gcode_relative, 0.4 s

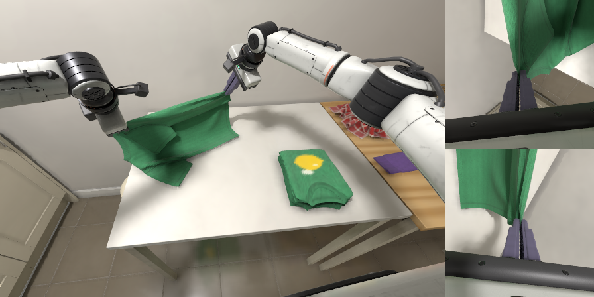R 760 -169 185, 54 20 -82, 77 28 57, 3. L 624 201 184, 54 20 -82, -77 -28 -57, 4. Base. Head -12 47. Camera 148 -17 535, 67 -14 -73, -21 -98 0

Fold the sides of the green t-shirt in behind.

T1 G91 G1 X2.2 Y0.0 Z-26.3 A0.0 B0.0 C0.0 S0.8
T2 G91 G1 X1.6 Y0.4 Z-26.1 A0.0 B0.0 C0.0 S0.0
